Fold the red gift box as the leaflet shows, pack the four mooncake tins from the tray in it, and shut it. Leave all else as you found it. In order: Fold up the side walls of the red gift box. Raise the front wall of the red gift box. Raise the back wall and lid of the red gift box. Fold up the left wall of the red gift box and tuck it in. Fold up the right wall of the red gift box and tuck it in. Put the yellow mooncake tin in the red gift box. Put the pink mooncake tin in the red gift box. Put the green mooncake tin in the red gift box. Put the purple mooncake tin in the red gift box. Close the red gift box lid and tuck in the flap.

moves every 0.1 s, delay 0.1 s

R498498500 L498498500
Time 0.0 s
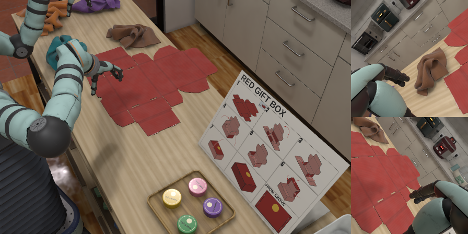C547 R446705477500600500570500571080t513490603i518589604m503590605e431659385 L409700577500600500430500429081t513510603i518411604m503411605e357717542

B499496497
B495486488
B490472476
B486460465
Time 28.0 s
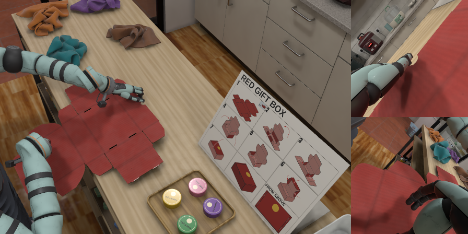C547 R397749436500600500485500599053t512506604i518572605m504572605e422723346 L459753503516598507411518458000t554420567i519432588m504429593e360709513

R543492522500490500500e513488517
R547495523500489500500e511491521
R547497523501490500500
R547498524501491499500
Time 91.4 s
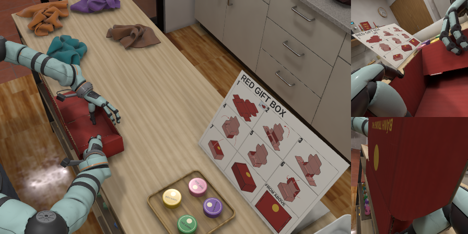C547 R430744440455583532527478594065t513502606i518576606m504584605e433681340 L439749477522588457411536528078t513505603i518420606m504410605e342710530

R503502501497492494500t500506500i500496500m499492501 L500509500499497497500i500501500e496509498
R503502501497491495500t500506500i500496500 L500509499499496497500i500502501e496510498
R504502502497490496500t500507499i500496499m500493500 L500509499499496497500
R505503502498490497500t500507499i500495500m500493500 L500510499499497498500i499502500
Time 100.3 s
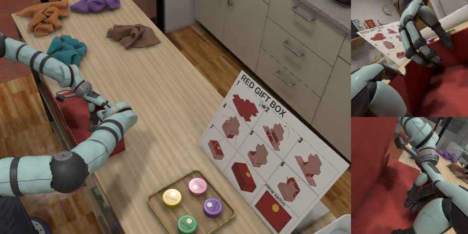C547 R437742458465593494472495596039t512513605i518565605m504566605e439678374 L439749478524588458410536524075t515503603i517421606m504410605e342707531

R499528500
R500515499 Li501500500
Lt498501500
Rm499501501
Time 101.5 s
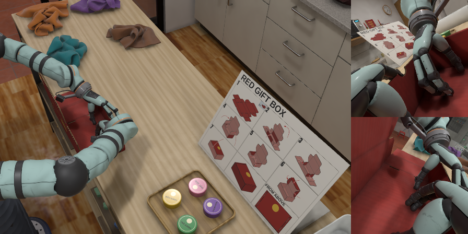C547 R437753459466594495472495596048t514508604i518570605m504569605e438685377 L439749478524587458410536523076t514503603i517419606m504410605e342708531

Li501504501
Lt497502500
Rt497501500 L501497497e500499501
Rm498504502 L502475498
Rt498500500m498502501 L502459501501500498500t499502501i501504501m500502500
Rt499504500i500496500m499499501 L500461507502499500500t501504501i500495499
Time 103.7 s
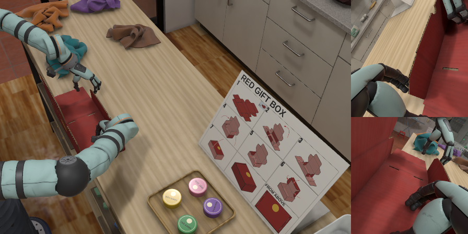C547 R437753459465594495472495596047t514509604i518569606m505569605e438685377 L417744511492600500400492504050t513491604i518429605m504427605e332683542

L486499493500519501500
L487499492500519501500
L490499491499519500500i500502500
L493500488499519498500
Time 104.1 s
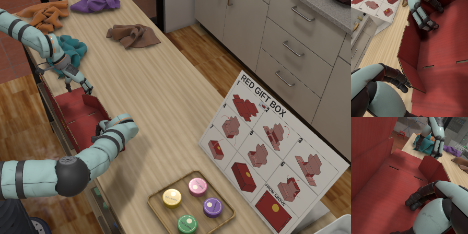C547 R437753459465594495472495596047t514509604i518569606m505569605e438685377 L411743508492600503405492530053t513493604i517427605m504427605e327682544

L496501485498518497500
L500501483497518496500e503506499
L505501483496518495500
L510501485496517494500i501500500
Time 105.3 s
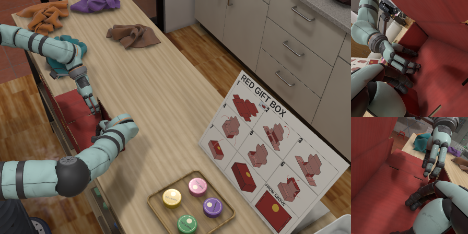C547 R437753459465594495472495596047t515509604i518569606m505569605e438685377 L426746491516598490447518583052t513493604i518428605m503429605e339699536

hold
hold
L501500500
L502500501m500499501
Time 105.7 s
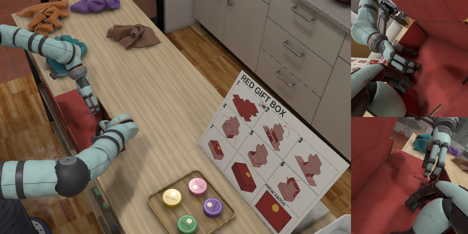C547 R437753459465594495472495596047t515509604i518569606m505569605e438685377 L426746491517598490447518583053t513493604i518428605m503428605e339699536

L502500501
hold
Lm500501500
hold
L498500500500499501500
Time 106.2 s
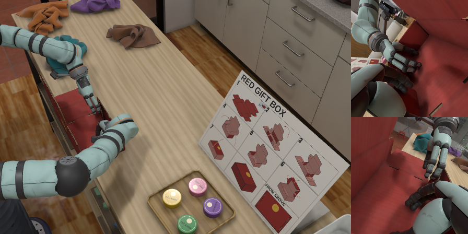C547 R437753459465594495472495596047t515509604i518569606m505569605e438685377 L426746492517598490447518583053t513493604i518428605m503427606e339699536

L484498500498494504500
L470495500495488507500m500501499
L468493502492483509500
L474494505489480510500
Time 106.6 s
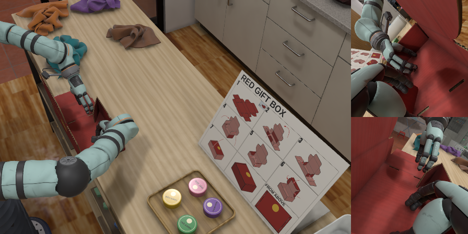C547 R437753459465594495472495596047t515509604i518569606m505569605e438685377 L417745492511598487436517574052t513493604i518428605m503428605e333696540

L480495505488478509500
L484495504487478509500
L486495504486478508500e480488506
L486496504486478506500e479488505
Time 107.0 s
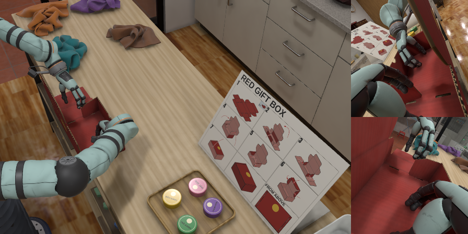C547 R437753459465594495472495596047t514509604i518569606m505569605e438685377 L409743494505596472413518546052t513493604i518428605m503428605e322691544

L485498504485479505500e477492504
L484500505484479504500e476494503
L483501507483480503500
L481503508483480502500
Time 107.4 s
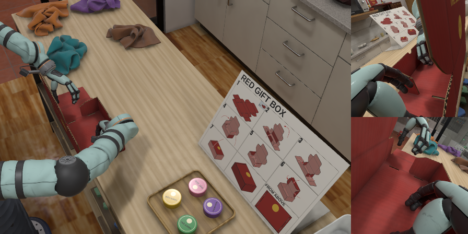C547 R437753459465594495472495596047t514509604i518569606m505569605e438685377 L402742496510587453402517511052t513493604i518428605m503428605e312686546

L481505509482480501500
L481505508482481501500
L482506505482481500500
L484507501482480498500
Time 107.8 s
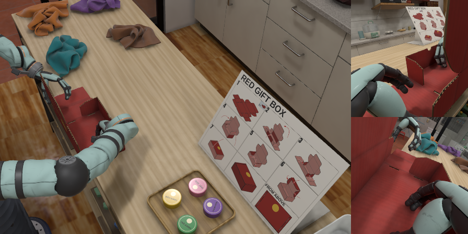C547 R437753459465594495472495596047t514509604i518569606m505569605e438685377 L394743500525573436404514477052t513493604i518428605m503428605e299687546

L486507496484479495500
L487507492486478493500t500501500i500499500m500499500
L487506489488476492500
L486506485489475492500t500503500i500498500m500497500
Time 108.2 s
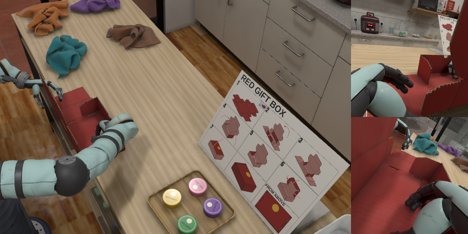C547 R437753459465594495472495596047t514508604i518569606m505569605e438685377 L388746497550554433417511446053t513493604i518427605m503428605e278714535

L485506482491475491500
L485506479492475491500i500498500
L485506477493475491500t500503500i500497500m500497500
L487505477495476492500
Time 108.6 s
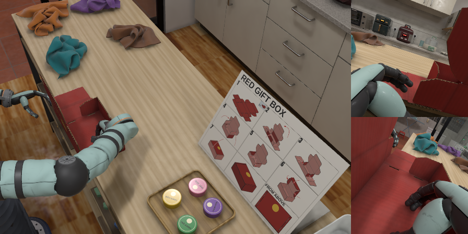C547 R437753459465594495472495596047t514508604i518569606m505569605e438685377 L381748491579537451444510418058t513496604i518426605m503425605e262743495

L493502485498485495500
hold
L501500500499499500500
hold
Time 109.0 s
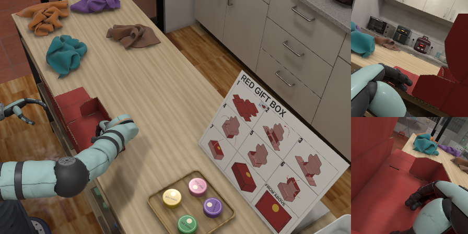C547 R437753458465594495472495596047t514510604i518569606m505570605e438685377 L379749486588531465460511409062t513498604i518424605m503423605e260746462

L500499500500500500500
hold
hold
L501500500e497500513
Le495499525
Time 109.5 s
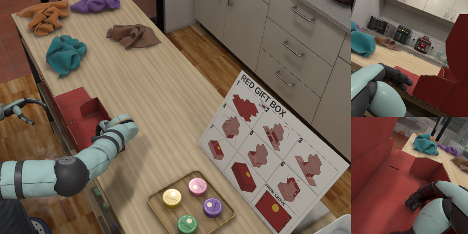C547 R437753459465594495472495596047t514509604i518569606m505569605e438685377 L379749486589531465460511409062t513498604i518423605m503423605e260746462

Le495498528
Le495497529
Le496496532
L503499498500497500500e502500513
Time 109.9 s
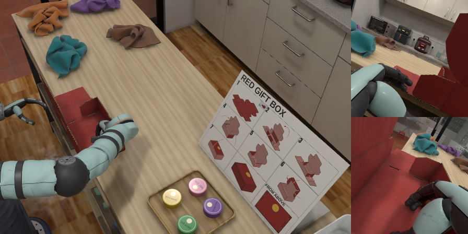C547 R437753459465594495472495596047t514509604i518569606m505569605e438685377 L379749486588531465460510409062t513498604i518423605m503423605e258745473

L508500492500489500500e512509469
L513501486500484500500e522512441
L518500483500484500500e528510442
L524498490500490500500e530511475
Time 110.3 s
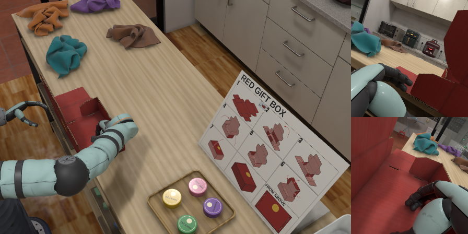C547 R437753459465594495472495596048t514508604i518569606m505569604e438685377 L382750483593531478474511404062t513498604i518423605m503423605e263748464

L532496504500501500500e532516519
L534495512499509500500e530516548
L530494510498515501500
L524494503498518501500
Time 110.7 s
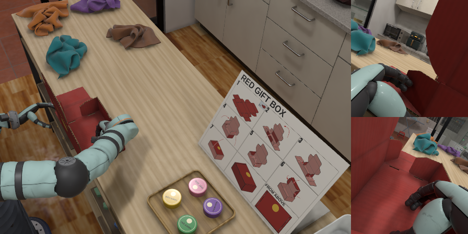C547 R437753459465594495472495596047t514509604i518569606m505570605e438685377 L394748483593530480476510403061t513498604i518424605m503423605e276754467

L517494497498519501500
L512494494498519501500t500498500i500501500m500501500
L509495493498519500500t500492500i500505500m500503500
L507496492499518500500t501484500i500511500m500506500
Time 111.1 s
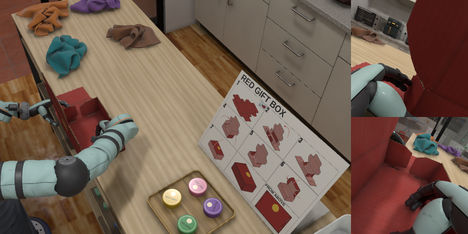C547 R437753459465594495472495596047t514509604i518569606m505569605e438685377 L402746481584530454450507413062t513498604i518423605m503423605e284753492

L506497494499515499500t502472496i500519499m500510499
L507498495498513499500t501479497i500515499
L507498495498510500500t499506500i500501500m500503501
L507498495498507500500t500507501m500502501
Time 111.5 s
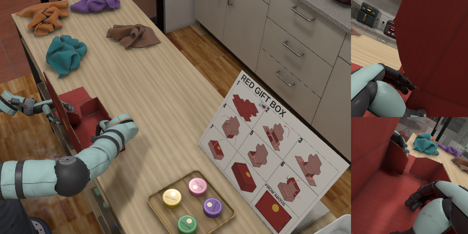C547 R437753459466594495472495596047t514509604i518569606m505569604e438685377 L405745478571528435432506427033t513480604i518437605m503432604e288746509

L507498495498505500500t501502501i500501500m500499501
L505499494498505500500t501493500i500507500m500501500
L503499493499504500500t501492499
L501499493499503501500t500493499m500502500
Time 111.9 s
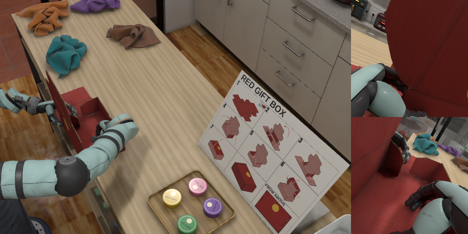C547 R437753459465594495472495596047t515508604i518569606m505569604e438685377 L407745475565526428425504434036t513484604i518437605m503433605e292743515

L501499494498503501500t501492498i500505499m500503499
L500499494498503501500t501492499i500505499m500504500
L498499495498502501500t501492499i500506499
L498499496t501493499i500505499m500503500e500497503
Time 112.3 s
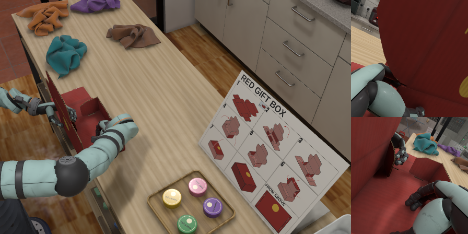C547 R437753459465594495472495596047t515508604i518569606m505569604e438685377 L407745473561525425422501437025t513477603i518443605m503436605e294742517

Lt500493498i500507498m500504499
Lt500493498i500507498m500505499
Lt501493498i500507498
Lt501492498m500503500
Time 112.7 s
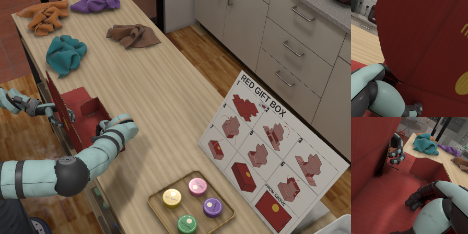C547 R437753459465594495472495596047t515509604i518569606m505569604e438685377 L406745472561524424422500438015t513471602i518448604m503440604e294741517

Lt501490497i500505499m500503499
Lt501488496i500505499m500503499
Lt501492498i500502500m500502500
L502499502t501496499i500501500m500500501
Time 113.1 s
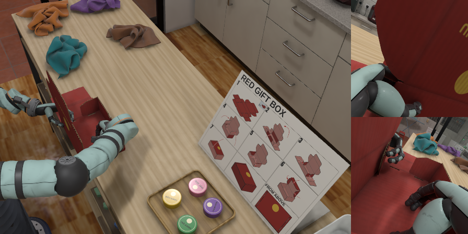C547 R437753459465594495472495596047t515509604i518569606m505569604e438685377 L406745471560524424422500438009t513470602i518452603m503444603e294741517

L503499505502499500500t500499500i500500499
L504500508503498500500t500499500m500499500
L503500510503496500500t500499499i500499499m500498499
L501501511503495499500t500495498i500501500m500500499
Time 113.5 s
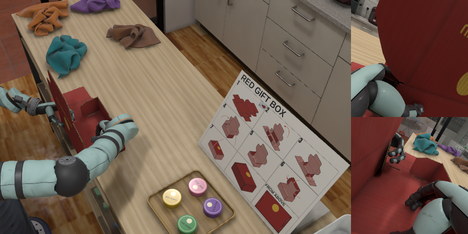C547 R437753459465594495472495596047t515509604i518569606m505569604e438685377 L407745473561526425422502437014t513475604i518451603m503444604e294741518

R498509498 L499501512502494499500t499494498i500500501m500499500
L498501512502492499500t499495498i500497501m500496501
L496500511502490499500t499504499i500486501m500489501
L494501511502487499500t499498499i500490501m500495501
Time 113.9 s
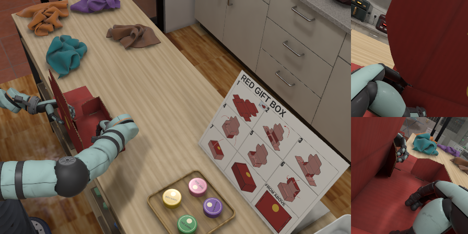C547 R437753459465594495473495596047t515510604i518569606m504570604e438685377 L407745478568527432428505430021t513480605i518450604m503442604e291743513

L493502511501484499500t499504499i499484501m500492501
L488502510500484499500t499501500i500495501m500497501
L480503511500486499500t499508499i500492500m500491500
L470505508499489499500t500505500i500498500m500496500e467501468
